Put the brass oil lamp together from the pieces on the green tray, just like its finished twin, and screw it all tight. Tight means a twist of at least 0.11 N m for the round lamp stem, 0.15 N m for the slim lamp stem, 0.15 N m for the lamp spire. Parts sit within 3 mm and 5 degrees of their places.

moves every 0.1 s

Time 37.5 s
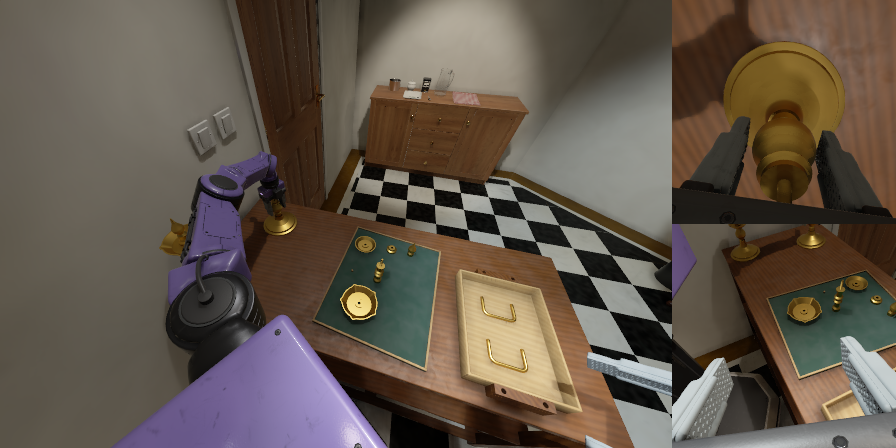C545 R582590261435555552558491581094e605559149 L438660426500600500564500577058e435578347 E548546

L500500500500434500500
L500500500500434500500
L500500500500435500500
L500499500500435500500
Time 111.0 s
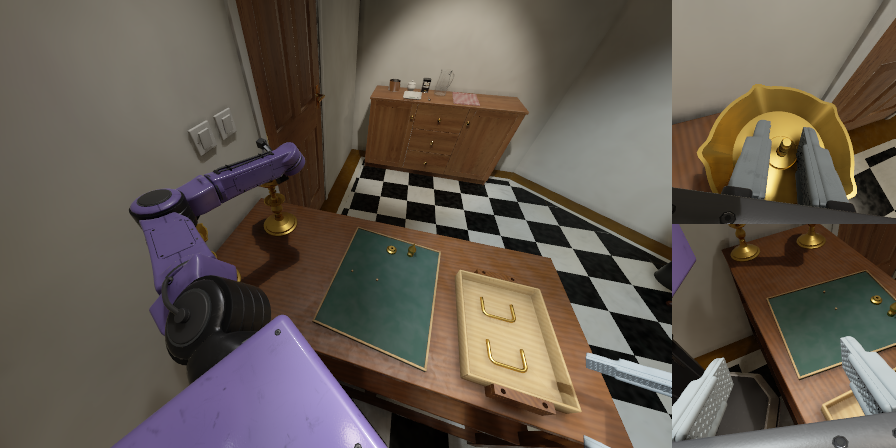C545 R582591261435555552558491581094e605559149 L436619428446565553570500571025e414578333 E548546

L500500500500500500514
L500500500500500500512
hold
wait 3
L502497498500500500517
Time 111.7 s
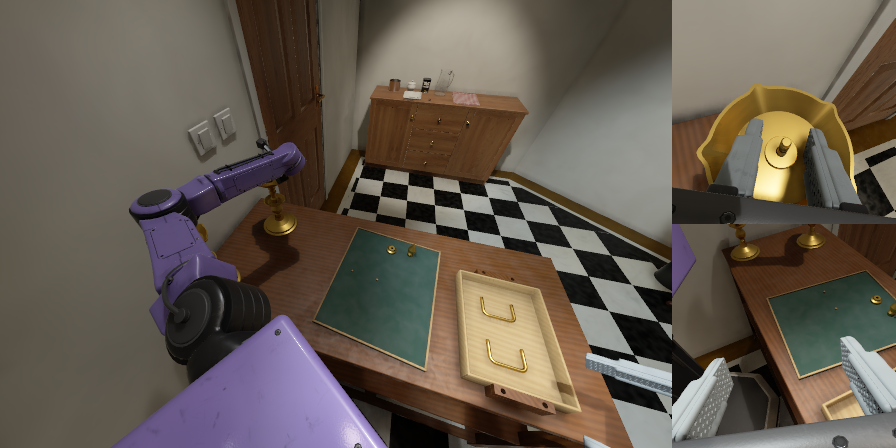C545 R582591261435555552558491581094e605559149 L436619428446565553570500571037e414578333 E548546

L504493495
L509486491
L514480486
L521475482499502500500
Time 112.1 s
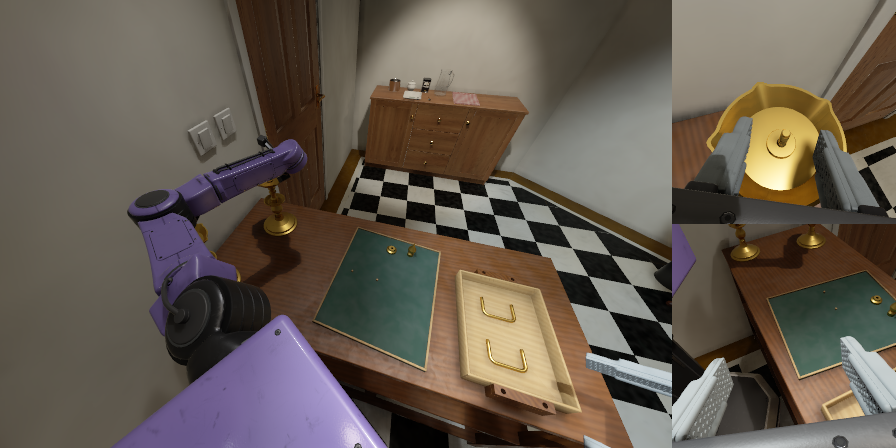C546 R582591261435555552558491581094e605559149 L439615425446565554570500571054e413578333 E548546

L528473479498504499500
L536478477496509498500
L544486475495514498500
L552498474495518498500
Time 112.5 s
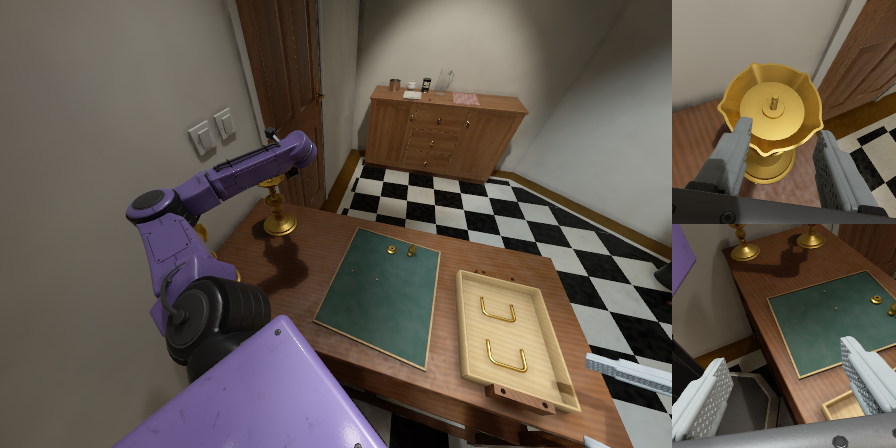C545 R582591261435555552558491581094e605559149 L451607417453568556577501564054e413578333 E548546

L559508474495521497500
L563519475495523497500
L565527475495524497500
L565534476496524498500
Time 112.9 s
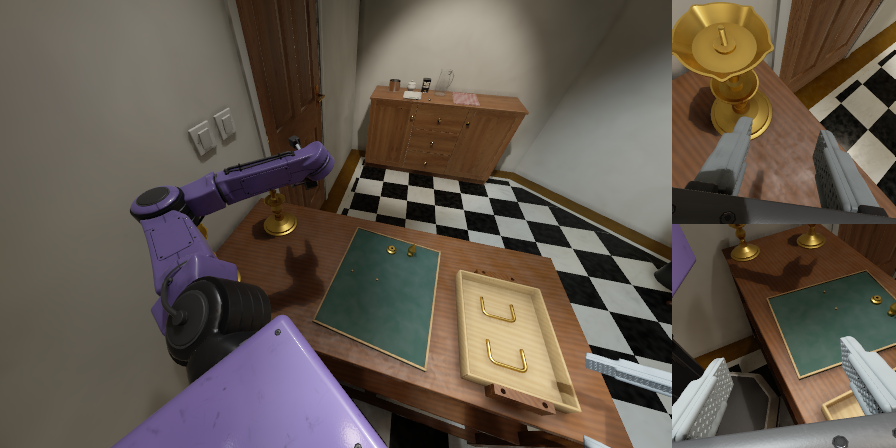C545 R582591261435555552558491581094e605559149 L474612408472572563592501540054e415577335 E548546

L565538477497525498500
L564541478498525497500
L564542479499525497500
L563544480500525497500
